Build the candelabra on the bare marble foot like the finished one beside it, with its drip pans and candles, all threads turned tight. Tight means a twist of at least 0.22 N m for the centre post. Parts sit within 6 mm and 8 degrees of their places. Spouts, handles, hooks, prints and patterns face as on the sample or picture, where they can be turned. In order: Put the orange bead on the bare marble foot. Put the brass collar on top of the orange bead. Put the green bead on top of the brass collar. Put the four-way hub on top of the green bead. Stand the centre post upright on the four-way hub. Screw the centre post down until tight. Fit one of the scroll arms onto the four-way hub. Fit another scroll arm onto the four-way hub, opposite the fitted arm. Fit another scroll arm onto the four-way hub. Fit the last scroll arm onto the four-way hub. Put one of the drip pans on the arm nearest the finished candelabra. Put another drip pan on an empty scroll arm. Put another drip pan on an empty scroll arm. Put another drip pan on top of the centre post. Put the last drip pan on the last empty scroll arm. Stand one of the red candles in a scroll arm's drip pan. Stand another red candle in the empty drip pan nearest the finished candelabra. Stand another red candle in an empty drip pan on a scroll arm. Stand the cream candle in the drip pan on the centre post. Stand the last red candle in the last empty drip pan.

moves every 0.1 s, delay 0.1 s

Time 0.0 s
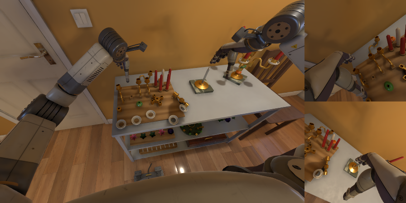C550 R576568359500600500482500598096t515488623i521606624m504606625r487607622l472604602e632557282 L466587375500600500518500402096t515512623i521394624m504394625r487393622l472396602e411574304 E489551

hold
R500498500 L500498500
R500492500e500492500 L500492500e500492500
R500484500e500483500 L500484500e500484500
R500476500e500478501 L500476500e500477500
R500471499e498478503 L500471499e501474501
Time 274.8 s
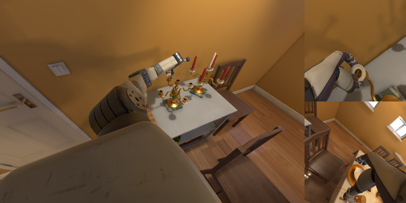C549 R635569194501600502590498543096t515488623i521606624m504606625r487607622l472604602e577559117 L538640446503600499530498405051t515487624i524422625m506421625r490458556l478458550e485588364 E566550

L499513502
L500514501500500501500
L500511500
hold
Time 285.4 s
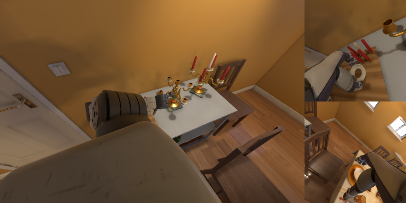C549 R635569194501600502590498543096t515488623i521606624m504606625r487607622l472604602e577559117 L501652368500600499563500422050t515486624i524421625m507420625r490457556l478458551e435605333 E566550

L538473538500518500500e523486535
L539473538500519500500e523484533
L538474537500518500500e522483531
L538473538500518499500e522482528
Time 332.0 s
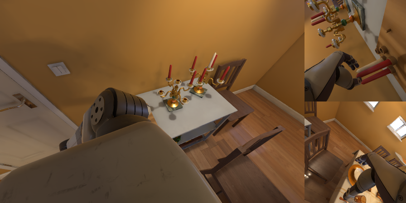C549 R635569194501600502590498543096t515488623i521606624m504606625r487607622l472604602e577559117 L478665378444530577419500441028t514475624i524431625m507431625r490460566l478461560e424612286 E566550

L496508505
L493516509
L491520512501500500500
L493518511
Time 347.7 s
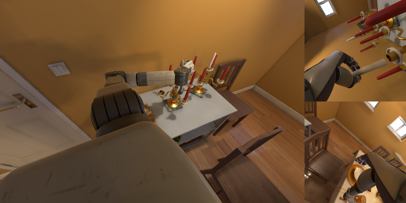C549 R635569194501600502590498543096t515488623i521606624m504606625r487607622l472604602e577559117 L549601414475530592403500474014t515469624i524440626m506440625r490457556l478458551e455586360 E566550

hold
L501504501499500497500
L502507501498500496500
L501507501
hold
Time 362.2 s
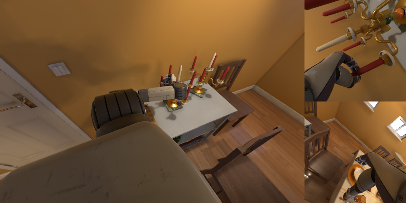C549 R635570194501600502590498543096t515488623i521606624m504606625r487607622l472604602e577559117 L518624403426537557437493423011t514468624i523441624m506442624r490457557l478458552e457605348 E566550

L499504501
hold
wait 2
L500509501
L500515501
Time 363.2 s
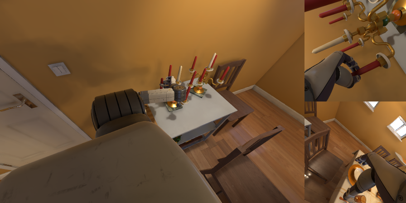C549 R635570194501600502590498543096t515488623i521606624m504606625r487607622l472604602e577559117 L518629404426536557437493423011t514468624i522441624m506442624r489457556l478458551e457607346 E566550

hold
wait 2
L499503501t504482494i499508497m499508496
L499500501t501500500i500500501m500501500
L499500501499500501500t500502500i500498500m500498500
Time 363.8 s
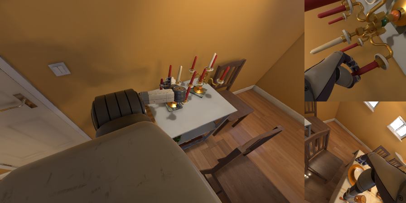C549 R635570194501600502590498543096t515488623i521606624m504606625r487607622l472604602e577559117 L518629404427537557437493423012t514468624i522441624m506441625r489457556l478458551e457607346 E566550

Lt500504500i500496500m501496500
Lt500508500i500490500m500489500r500501502l500500501
Lt501508500i501488500m500489500r500500504l500500503
Lt501505500i501494500m500493500r500501503l501501504
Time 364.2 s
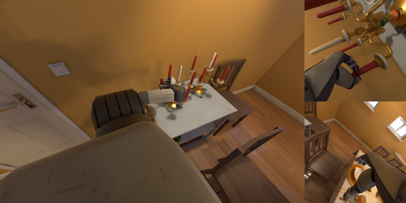C549 R635569194501600502590498543096t515488623i521606624m504606625r487607622l472604602e577559117 L518629403426536557437492423026t514475624i522433625m506434625r490458557l477458552e457607346 E566550

Lt501501500r500502506l501502506
Lt501499500l501502504
L504493497r500501505
L510481492r500500502l501500502
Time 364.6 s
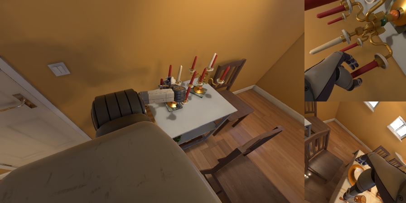C549 R635569194501600502590498543096t515488623i521606624m504606625r487607622l472604602e577559117 L518629403426536557437492423033t515477624i523430625m506429625r490460563l478461558e457607346 E566550

L514471484r500500502
L512467474
L504471463l500500501e508507496
L493480455e500519481
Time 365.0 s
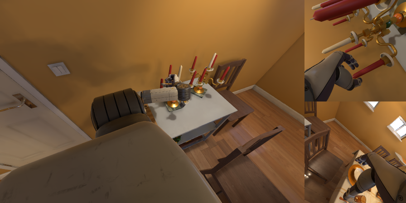C549 R635570194501600502590498543096t515488623i521606624m504606625r487607622l472604602e577559117 L523618396426537557436492423032t515477624i523430625m506429625r490460566l479460559e462608347 E566550

L483489450e495530465
L479492449e494534455
L481493454e496532454
L485494461e499527456
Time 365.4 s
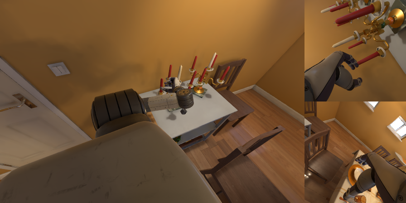C549 R635569194501600502590498543096t515488623i521606624m504606625r487607622l472604602e577559117 L517613377427537557436492423032t515477624i523430625m506429625r490460566l478461560e460620332 E566550

L490496473e501519466
L495498487e501509482
hold
hold
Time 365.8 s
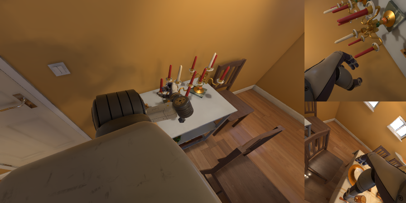C549 R635570194501600502590498543096t515488623i521606624m504606625r487607622l472604602e577559117 L513611368426537557437492423032t515477624i523430625m506429625r490460566l478461560e460624323 E566550

hold
hold
hold
hold
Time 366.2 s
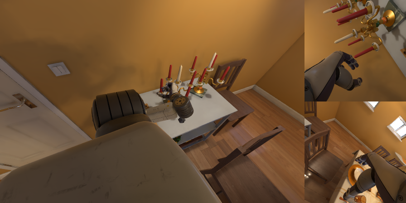C549 R635569194501600502590498543096t515488623i521606624m504606625r487607622l472604602e577559117 L513612368426536557437492423032t515477624i523430625m506429625r490460566l478461560e460624323 E566550

hold
hold
hold
hold
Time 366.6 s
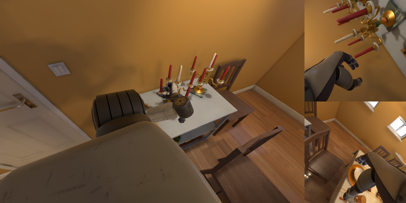C549 R635569194501600502590498543096t515488623i521606624m504606625r487607622l472604602e577559117 L513612368426536557437492423032t515477624i523430625m506429625r490460566l478461560e460624323 E566550

hold
hold
hold
hold
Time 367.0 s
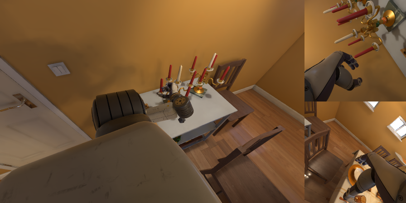C549 R635569194501600502590498543096t515488623i521606624m504606625r487607622l472604602e577559117 L513612368426536557437492423032t515477624i523430625m506429625r490460566l478461560e460624323 E566550

done
